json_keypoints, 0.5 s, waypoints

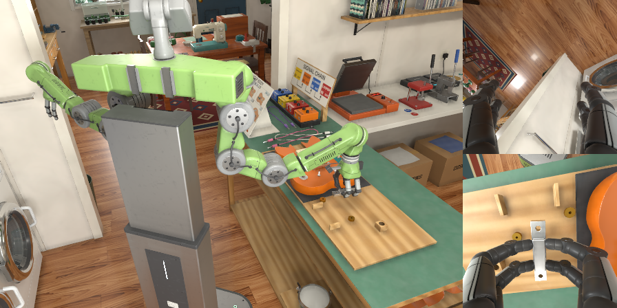R 269 -566 102, -1 -1 -100, 86 50 -1, 15, tips 18 -16 130, 18 15 130, -18 15 130, -18 -15 130. L 332 791 305, 49 23 -84, -87 19 -45, 126, tips 18 74 147, 18 -74 147, -18 -74 147, -18 74 147. Base. Camera -885 -552 966, 79 31 -52, 33 -94 -5
{"right": {"points": [270.7, -565.4, 221.6, 254.3, -574.8, 101.8, 284.2, -557.3, 101.3], "thumb": [17.7, -16.0, 129.6], "index": [18.4, 14.6, 129.9], "middle": [-18.4, 15.2, 129.8], "ring": [-18.4, -15.5, 130.1]}, "left": {"points": [273.1, 763.0, 405.7, 268.1, 805.0, 271.7, 395.3, 777.0, 337.9], "thumb": [18.4, 74.0, 146.6], "index": [18.4, -74.1, 146.5], "middle": [-18.4, -74.1, 146.5], "ring": [-18.4, 74.1, 146.5]}, "base": [0.0, 0.0, 0.000]}

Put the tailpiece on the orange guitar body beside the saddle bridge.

{"right": {"points": [412.2, -496.3, 221.3, 403.7, -502.3, 101.4, 419.9, -490.3, 101.3], "thumb": [17.9, -9.3, 126.0], "index": [18.4, 2.5, 122.8], "middle": [-18.4, 2.1, 122.7], "ring": [-18.4, -1.9, 122.9]}, "left": {"points": [273.0, 762.9, 405.7, 268.2, 805.0, 271.7, 395.3, 776.9, 338.0]}}
